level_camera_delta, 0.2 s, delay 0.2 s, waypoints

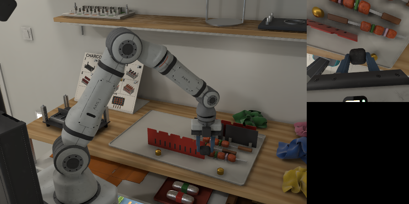R 183 689 1050, 0 100 0, 99 0 -10, 41. Base. Camera 1638, -1 42 91, 100 3 0

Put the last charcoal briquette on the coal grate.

R404492550500508500489 B499500500
